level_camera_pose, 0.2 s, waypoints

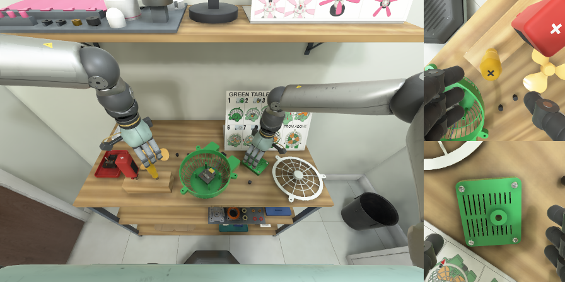R 211 614 428, -1 100 1, -70 0 -72, 106, tips 0 -63 145, 23 61 147, 0 61 147, -23 61 147. L -226 461 329, 0 100 0, -68 0 74, 61, tips 0 40 145, 23 -39 146, 0 -39 146, -23 -39 146. Base. Head 0 50. Camera 699, 0 77 64, 100 0 0
R553653357499600501430500428106t500500500i500500500m500500500r500500500 L444615332500600500432500574061t500500500i500500500m500500500r500500500 B500500500 E500500

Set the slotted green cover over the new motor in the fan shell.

R553654357499600501430500428106m500501500 L431612331499600500466500594061i500499500
